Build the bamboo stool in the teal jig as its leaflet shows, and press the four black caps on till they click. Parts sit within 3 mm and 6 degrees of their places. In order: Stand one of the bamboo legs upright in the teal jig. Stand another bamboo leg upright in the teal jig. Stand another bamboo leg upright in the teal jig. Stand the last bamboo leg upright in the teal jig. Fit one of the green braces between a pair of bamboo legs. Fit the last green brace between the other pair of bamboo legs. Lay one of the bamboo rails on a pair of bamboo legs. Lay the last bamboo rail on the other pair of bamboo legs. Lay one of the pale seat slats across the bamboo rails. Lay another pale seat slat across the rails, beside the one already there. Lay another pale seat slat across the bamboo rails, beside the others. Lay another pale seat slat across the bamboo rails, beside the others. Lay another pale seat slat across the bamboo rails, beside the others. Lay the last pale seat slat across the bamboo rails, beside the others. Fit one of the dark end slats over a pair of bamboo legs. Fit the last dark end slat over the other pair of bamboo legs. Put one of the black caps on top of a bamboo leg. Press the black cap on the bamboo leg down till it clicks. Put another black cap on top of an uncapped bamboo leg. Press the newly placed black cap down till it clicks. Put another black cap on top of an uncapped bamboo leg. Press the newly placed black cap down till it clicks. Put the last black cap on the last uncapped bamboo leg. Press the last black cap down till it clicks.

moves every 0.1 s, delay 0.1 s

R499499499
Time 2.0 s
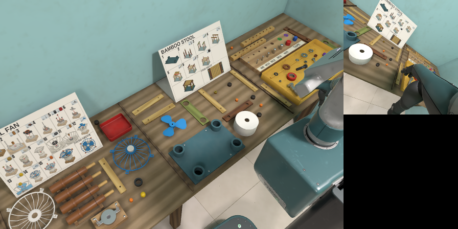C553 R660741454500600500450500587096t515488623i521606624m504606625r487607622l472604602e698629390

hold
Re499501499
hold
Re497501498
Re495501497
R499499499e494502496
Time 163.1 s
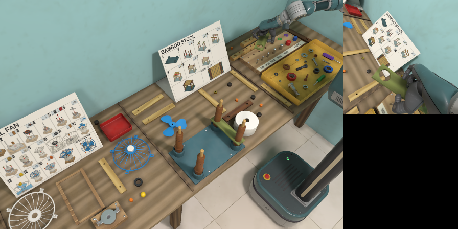C553 R618732544501600500409501541026t516518607i516574608m506544567r491540559l480539554e718686562

R461497471500481500500
R465497474500483500500
R470497478500486501500
R478498484500490501500
R487499489500494501500
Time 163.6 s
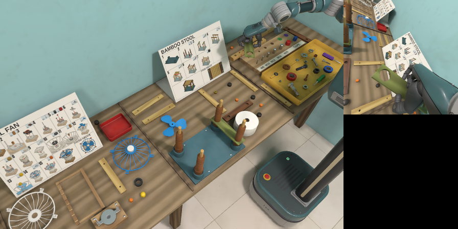C553 R598730531501600500400501508026t516518607i516574608m506544567r491540559l480539554e699687558

R494499494500497501500
hold
hold
hold
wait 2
R500501498e501496500
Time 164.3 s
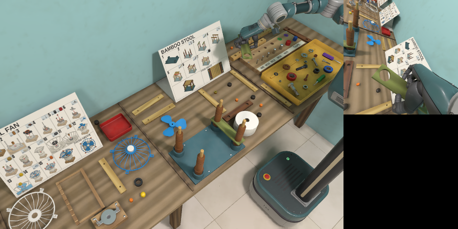C553 R594730528500600500400500502026t516518607i516574608m506544567r491540559l480539554e695688557

Re501496500
hold
hold
hold
B499506505
B496516513
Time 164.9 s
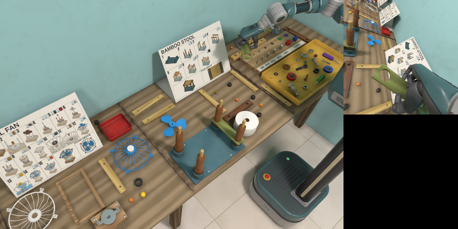C553 R594730528500600500400500502026t516518607i516574608m506544567r491540559l480539554e695686557

B493528522
B491539530
B489548538
B486554543
B485559547
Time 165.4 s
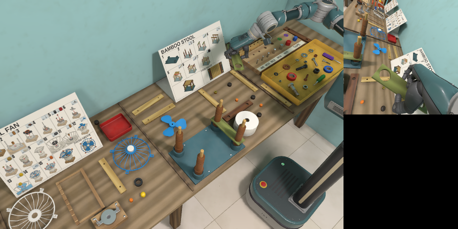C553 R576730505500600500400500493026t516518607i516574608m506544567r491540559l480539554e674686543

B484561549
R501499499 B484562550
B484560549
B485557546
B486551542
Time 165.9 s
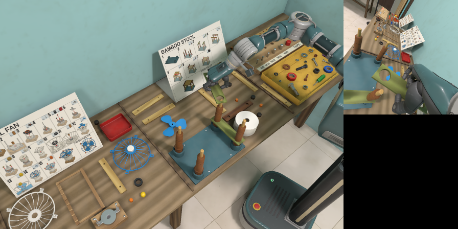C553 R547730454500600500403500476026t516518607i516574608m506544567r491540559l480539554e637686509

B489544535
B492534528
B495524519
B497513510
hold
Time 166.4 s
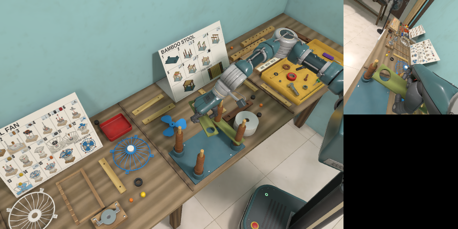C553 R534730416500600501407500464026t516518607i516574608m506544567r491540559l480539554e616686482

hold
hold
hold
hold
R497500493500498500500
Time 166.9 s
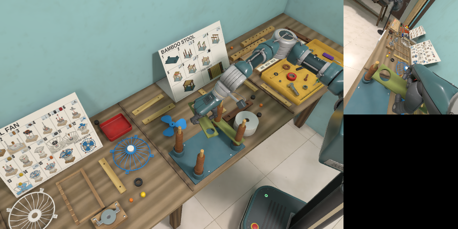C553 R534730416500600500407500464026t516518607i516574608m506544567r491540559l480539554e616686481

R495501490500496500500
R490502483500493500500
R486502476500490500500
R483505471500487500500
R482509470500487500500
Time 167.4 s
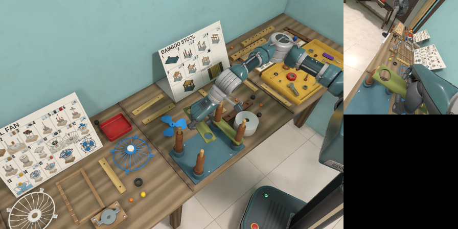C553 R529731409500600500411500454026t516518607i516574608m506544567r491540559l480539554e611688476

R485511476500490500500
R490511483500492501500
R496510490
R499508496
hold
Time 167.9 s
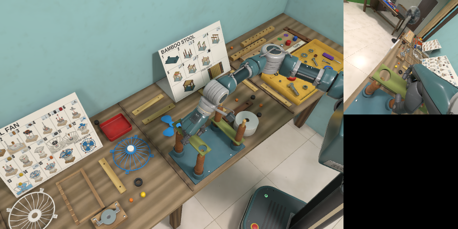C553 R522737398500600500420500439026t516518607i516574608m506544567r491540559l480539554e603694466

R501501499
hold
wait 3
R501499500
hold
hold
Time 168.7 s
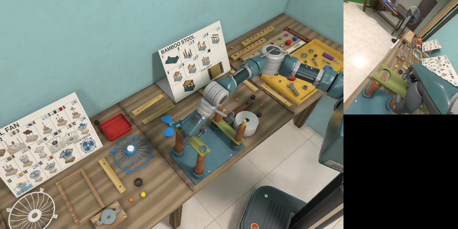C553 R522738398500600500420500440026t516518607i516574608m506544567r491540559l480539554e603694467

R501500499
hold
R501500499501499500500
R501503500e500499500
R501507500502500501500e500499500
R501513501502500502500
R500518500502500502500
